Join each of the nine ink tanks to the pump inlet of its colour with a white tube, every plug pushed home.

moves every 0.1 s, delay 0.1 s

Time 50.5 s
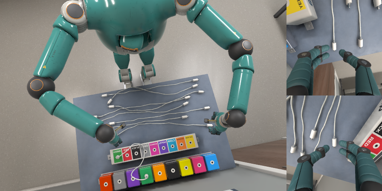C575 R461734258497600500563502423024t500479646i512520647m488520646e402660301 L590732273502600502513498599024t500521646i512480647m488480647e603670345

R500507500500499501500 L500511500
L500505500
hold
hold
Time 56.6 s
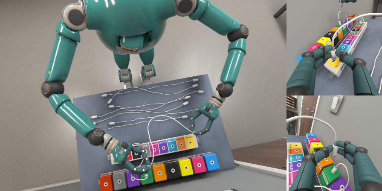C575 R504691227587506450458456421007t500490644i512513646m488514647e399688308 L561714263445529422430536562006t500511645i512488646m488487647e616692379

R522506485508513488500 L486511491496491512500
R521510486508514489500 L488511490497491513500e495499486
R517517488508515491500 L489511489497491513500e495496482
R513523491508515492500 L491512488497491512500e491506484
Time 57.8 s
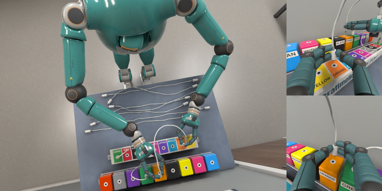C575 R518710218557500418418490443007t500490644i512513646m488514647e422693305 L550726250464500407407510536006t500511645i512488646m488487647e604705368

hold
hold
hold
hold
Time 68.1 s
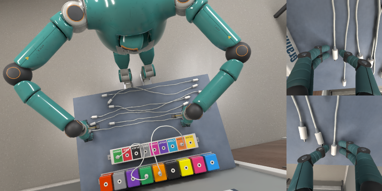C575 R425745265496600502525503403024t500479646i512519646m488520647e378659314 L556745284503600503495497600024t500521645i512480646m488480647e597664338

R500502501i500502501
Ri500503501 Li500499501
Rm500499500
hold
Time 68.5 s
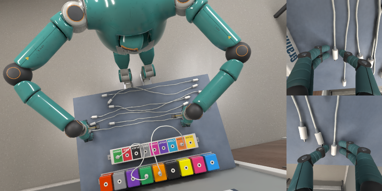C575 R425745265496600502525503403024t500479646i512519646m488520647e378659314 L556745284503600503495497600024t500521645i512481646m488480647e597664338

Rt500506500i500497501m500495500 L500502501t500495500i500504501m500505500
hold
R499502501t500506500i500496501m500495500 L500503502t500495500i500505500m500505500
Rt500506500i500495500m500495500 Lt500495500i500506500m500505500
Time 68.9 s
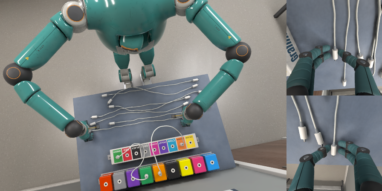C575 R425745265496600502525503403016t500484646i512518647m488516647e378659314 L556745284503600503495497600017t500517645i512482647m488484647e597664338

R499503502t500506500i500495500m500495500 Lt500495500m500505500
Rt500506500i500495500m500495500 Lt500495500i500505500m500505500
Rt500500499i500495500m500500499 Lt500501500i500505500m500501500
Rt500505498i500498499m500496499 Li500505500
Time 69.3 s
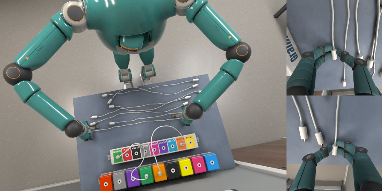C575 R425745265496600502525503403009t500488647i512514647m488514647e378659314 L556745284503600503495497600010t500514646i512487647m488487647e597664338

Rt500512495i500493497m500491497 Lt500492497i500504498m500507497
Rt500518492i500489496m500486495 Lt500484494i500507497m500511496
Rt500520491i500487495m500485494 Lt500479490i500511495m500515494
Lt500481491i500513495m500515494
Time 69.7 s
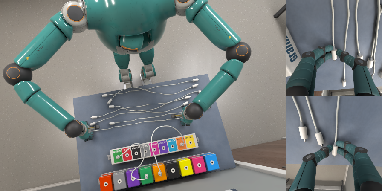C575 R425745265496600502525503403007t500489646i512513646m488514647e378659314 L556745284503600503495497600007t500512645i512489646m488487647e597664338

Rt500518491
hold
hold
R500498501 L500499501
R501492501 L499495501
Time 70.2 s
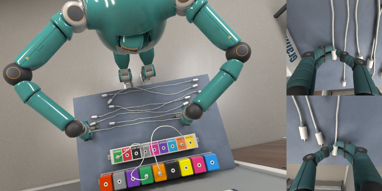C575 R425745265496600502525503403007t500490645i512513646m488514647e378659314 L556745284503600503495497600007t500512645i512489646m488487647e597664338

R502484500499500498500 L499490500499499502500
R503477500499499495500 L499487500498498504500
R506471499499499491500 L499485501497497507500
R512465497498498488500 L499483500496495510500
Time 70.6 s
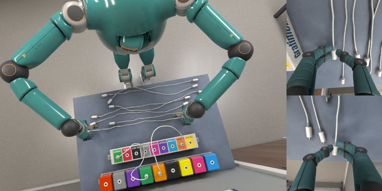C575 R426737266501600502526501403007t500490645i512513646m488514647e376656316 L555741284499600502493498600007t500512645i512489646m488487647e599663340

R520464494498498485500 L500482500495493513500
R527465491498498483500 L500482500494492515500
R532467488497498482500 L501483499494492516500
R534469487497499482500e503497497 L501483498494492516500
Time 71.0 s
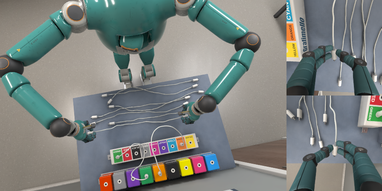C575 R436722262523597499528492404007t500490645i512513646m488514647e373652319 L555733284480598492483504598007t500512645i512489646m488487647e606661347

R536471487498500482500e505498496 L502483497495491515500e516496522
R536472486498501481500 L503483497495490515500e514495521
R537474485498501481500 L504482496495489515500
R537478486499502482500 L504484496496489515500
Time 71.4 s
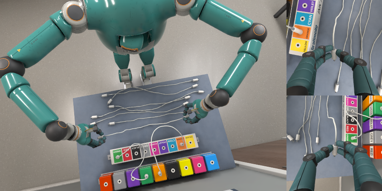C575 R452709257549587496524482405007t500490645i512513646m488514647e374652317 L555725282461590480468507594007t500512645i512489646m488487647e613659357

R540478485498503482500 L505483495497489515500
R541480485498504481500 L505484494497489515500
R541484485498504481500 L505485494497488514500
R542486485498505482500e515514489 L506485494497488513500
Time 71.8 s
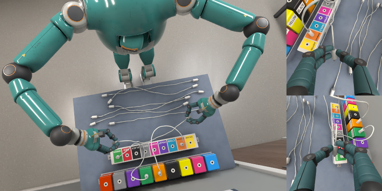C575 R470700250570571491514475404007t500490645i512513646m488514647e379656313 L557718280447579468452503587007t500512645i512489646m488487647e617659365

R543488484499506482500e517514489 L507485493497487513500
R544489484499506483500 L507487491497487513500
R544492484499507483500 L507490489497486513500
R545493485499507483500 L508493488497486512500
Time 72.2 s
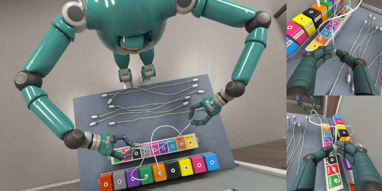C575 R489694244585551484499472404007t500490645i512513646m488514647e386663308 L559711276441566454436496577007t500512645i512489646m488487647e620659371

R545495485499508483500 L508499487495486510500
R545495484499509483500 L507505486494485509500
R546498485499510484500 L506511487493485508500
R546499485500511485500e534519492 L505513488490486507500
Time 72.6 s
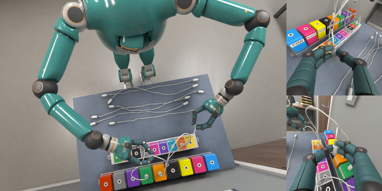C575 R509691237592529473480474405007t500490645i512513646m488514647e398673304 L563711270444553437422491561007t500512645i512489646m488487647e621661374

R546500485500512486500e537516493 L504514488488487506500
R547501485500513486500e542515495 L504515488486488504500
R547503485500514487500 L502513487484490502500
R547507485501516489500 L500513487483492501500
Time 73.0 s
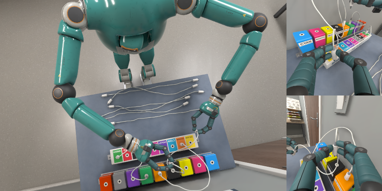C575 R529691230590509457459481411007t500490645i512513646m488514647e414681301 L565717264454536419412495548007t500512645i512489646m488487647e621665374

R545514486502517492500 L498514486483493501500
R541519487501517494500 L498512485482494500500
R528528491501516496500 L496511485484495500500
R515534496501514498500 L495511486486497500500
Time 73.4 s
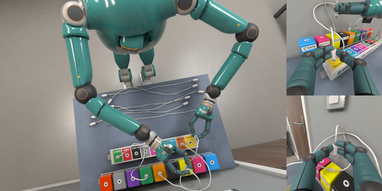C575 R547697225578501437438488423007t500490645i512513646m488514647e437683301 L564722258461514409408505540007t500512645i512489646m488487647e618676369

R504530498501511499500 L495509487490498500500e488521487
R501524499501507500500 L495508489493499500500
R500517499500504500500 L496505492
R500511500 L498504495
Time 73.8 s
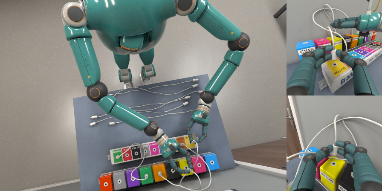C575 R549709224568500427427490432007t500490645i512513646m488514647e447689305 L562725253463501407407510536007t500512645i512489646m488487647e613685364

R500506501
hold
hold
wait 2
R501502500 L500502500
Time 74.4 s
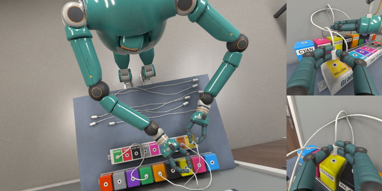C575 R549711224568500427427490432007t500490645i512513646m488514647e449691307 L562726252464501407407510536007t500512645i512489646m488487647e612687363

R501503500500500501500 L499504500
R501506501 L499506500499500499500
R500507501500499501500 L499507500
R500507501 L499506501
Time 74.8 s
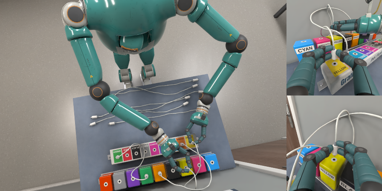C575 R549713224568501427427489432007t500490645i512513646m488514647e449692307 L561728252464501407407511536007t500512645i512489646m488487647e611688363

R500504500500500501500 L500504501499499500500
R501504501 L500504500
R500504500 L500505499
R500505500 L500505499
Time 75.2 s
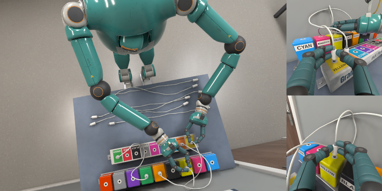C575 R549715224568501427428488432007t500490645i512513646m488514647e450693308 L561730252464500407407512535007t500512645i512489646m488487647e610690363

R500506500 L500506500
R500509500501500500500 L500509501501500499500
R500510500 L500511501502500499500
R500509499501500501500
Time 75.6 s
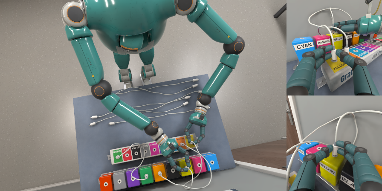C575 R549716225568501427427489432007t500490645i512513646m488514647e451694309 L561731252465499406407513535007t500512645i512489646m488487647e609690363

L500508500
hold
hold
R500508499t500521489i500485494m500482493 L501509500t500480490i500515493m500518492
R500510499t500522487i500483492m500480491 L501510500t500478488i500516492m500520491
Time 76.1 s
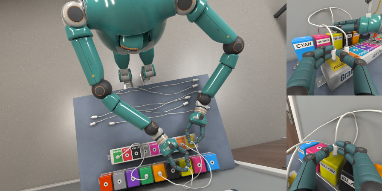C575 R549717225568501427427488432006t500490645i512513646m488514647e451694309 L561731252465499406407512535007t500511645i512489646m488487647e609691363

R500512499502500501500t500523487 L501512500503501499500i500517492
R499513499 L501514500
R499512499502499502500 L501512500t500478488
R499514500 L501514501503500500500
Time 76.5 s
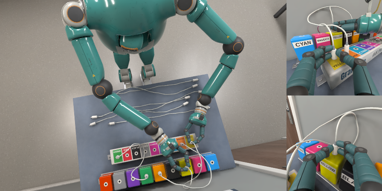C575 R549718225568502427427489432006t500491645i512513646m488514647e452694309 L561733252464500407407513536006t500511645i512489646m488487647e609691362

hold
R500512499502500501500 L501513500
R500507498501500500500 L500508500502500499500
R500501498 L500503500501500500500
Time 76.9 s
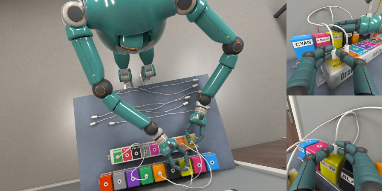C575 R549718225568502427428488432005t500491645i512513646m488514647e452694309 L561733252464500407407512536006t500511645i512489646m488487647e609691362

R500500498501500500500 L500502500
hold
hold
Rt500519489i500485493m500482492 L500501500t500480490i500515493m500518492
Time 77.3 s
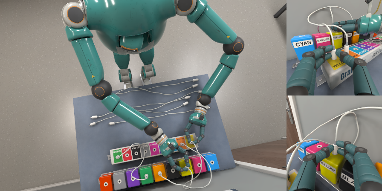C575 R549718225568502427428489432005t500491645i512513646m488514647e451695309 L561732252464500407407512535006t500511645i512489646m488487647e609691363

Rt500507495i500493497m500491496 Lt500492495i500505497m500508496
Rt500493500i500503500m500502499 L500500499t500505500i500495500m500497499
R500500500t500489501i500507501m500506500 L500500500t500509501i500492501m500493500
R498500503t500488501i500508501m500507500 L501500502t500510501i500491501m500493500
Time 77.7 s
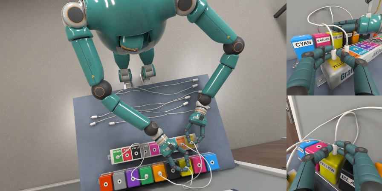C575 R549718224568502427428489432010t500487644i512514646m488515646e451694309 L561732252464501407407512536011t500514645i512487646m488486646e609691363

R494500506t500492501 L503500506i500494501
R489498511t500497500i500502500m500502500 L504500510t500503500i500498500m500498500e505495505
R486495515 L505499513t500499500e507493508
R484490518499498500500t500501500 L506495516501500498500t500499500e510490512
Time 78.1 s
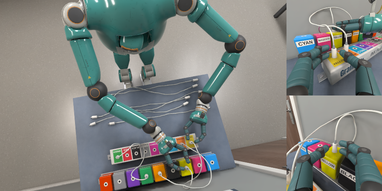C575 R546716228568502427427489432025t500478645i512520647m488520646e445695308 L562732255464501407407512536025t500522645i512480647m488480647e611690364

R482486519499495501500 L506493518503499497500e512486515
R480482519499492503500 L507489518505498494500
R479482518499488504500 L507487517508499492500
R476485517498485505500 L506486516510501491500
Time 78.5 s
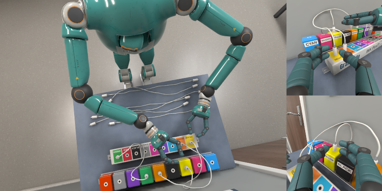C575 R538710236574503433434486426024t500479645i512520647m488520646e430691304 L565728263466508406408516535024t500521645i512480647m488480647e616684370

R474488515497484506500 L506485514512504491500
R472491515498483507500 L506484514513506491500
R471492515499483509500 L508483514513507492500
R471493514500484510500 L508483513513509492500
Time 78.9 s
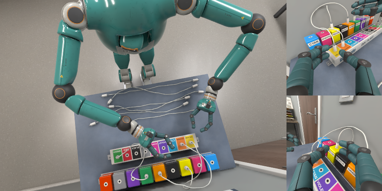C575 R527705243587509452455478414024t500479645i512520647m488520646e412685303 L568721269463529412412521543024t500521645i512480647m488480647e621668375

R471494514500485511500 L508483512513510492500
R471496514501486512500 L508483512512510492500
R471496513502487513500 L509483511511510493500
R471497513503488514500 L509483511511511493500
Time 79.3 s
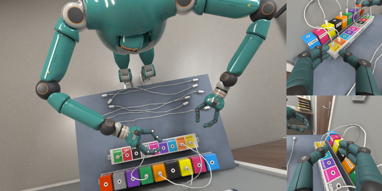C575 R514703249593524471478473406024t500479645i512520647m488520646e398678305 L571714275456548424422522559024t500521645i512480647m488480647e622652379

R471499514504489515500 L510483511511511492500
R472500514504491516500 L510484512510511491500
R472501513504492516500 L510487513510511491500
R472503513505492517500 L511491514510511491500
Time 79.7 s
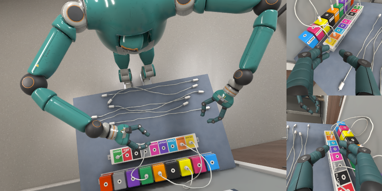C575 R501703255588546486498475403024t500479645i512520647m488520646e390666306 L575708280452564440435520574024t500521645i512480647m488480647e622645383

R472505514505493517500 L513495515509511491500
R472505514505494517500 L513501516509511490500
R472507514505495517500e497477502 L511506515509511489500
R473508513504495518500 L510511513509511489500
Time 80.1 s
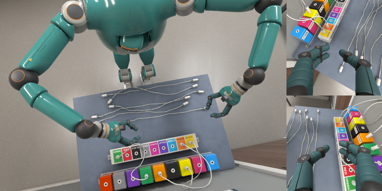C575 R489705261574567498513483402024t500479645i512520647m488520646e387656308 L581707287454578458451517585024t500521645i512480647m488480647e622642383

R474510513503496518500 L509514512508510489500
R475510513503497518500 L508516510508509488500
R474512513502497518500 L507517510508509488500
R475513513502497519500 L506518509508509488500
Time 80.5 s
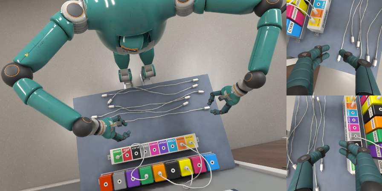C575 R477710267554584504521491403024t500479645i512520647m488520646e386648309 L585713293463589474466513593024t500521645i512480647m488480647e621643379

R476514513501498519500 L506519508508509487500
R477516514500498519500 L505520507507509486500
R477518513500499519500e507490498 L504520506507508486500
R479521512499499519500e510492496 L502521504507507486500
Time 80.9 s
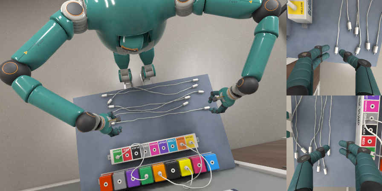C575 R465717272529596506526498403024t500479645i512520647m488520646e387643309 L588721296479597489481507598024t500521645i512480647m488480647e620644373

R482523510498500518500e512496494 L501521502507506487500
R487528508499500516500e516501491 L500523501507506488500
R493530505499500514500e518507489 L499521500506505489500
R497527502499501510500e517509490 L499518500504503492500
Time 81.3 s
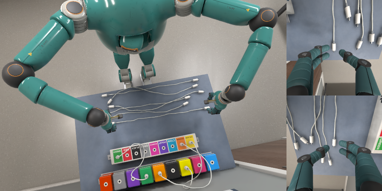C575 R458727276504600504526503403024t500479645i512520647m488520646e392642307 L588730297496600500491500600024t500521645i512480647m488480647e616647364

R499523501499501507500 L500517500502502495500
R500515500 L500512500501501497500
R500511500 L500508500
R500506500 L500504500e499498499
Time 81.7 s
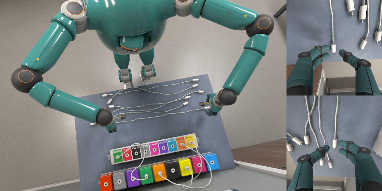C575 R457736276495600502525504403024t500479645i512520647m488520646e397645304 L588737298503600504493497600024t500521645i512480647m488480647e614650359

hold
hold
hold
R500503500 L499503500
R501506500 L499505499500501500500
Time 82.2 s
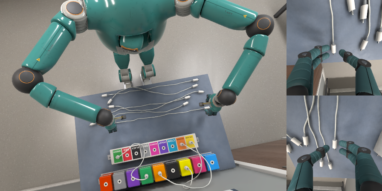C575 R457737276496600502525503403024t500479645i512520647m488520646e398646303 L589737298503600503493497600024t500521645i512480647m488480647e614650359

R501510500500499500500 L500509499
R500512500 L500512499
R500514500 L500514500500501500500
R500514500 L499513500
